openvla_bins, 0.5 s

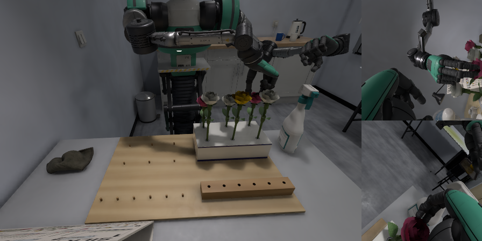R 280 -101 620, 3 84 54, 96 -18 23, 40, tips 15 19 124, 23 73 125, 6 73 126, -10 40 66, -21 39 59. L 437 -186 567, -44 81 -40, 84 52 13, 10, tips 15 -29 124, 15 -65 125, 6 -43 74, -10 -40 66, -22 -39 59. Base. Camera 1272, -3 -84 -54

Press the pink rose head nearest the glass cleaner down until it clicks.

128 135 133 128 128 128 59 128 132 128 128 125 128 128 126 128 128 128 126 128 128 126 128 128 128 128 128 128 26 128 128 128 128 128 128 128 128 128 128 128 128 128 128 128 128 128 128
